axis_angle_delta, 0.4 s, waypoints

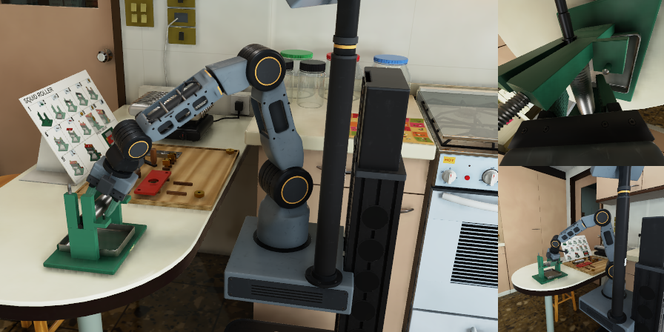R 476 208 878, 47 1 -88, -88 -1 -47, 48. Base. Camera -53 1248 1436, 15 -91 -38, -98 -18 2

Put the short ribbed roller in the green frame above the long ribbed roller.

position: -2.3 -1.9 7.6; rotation: -0.05 1.00 0.04 1.3; gripper: 5.3
base: 0.0 0.0 0.0
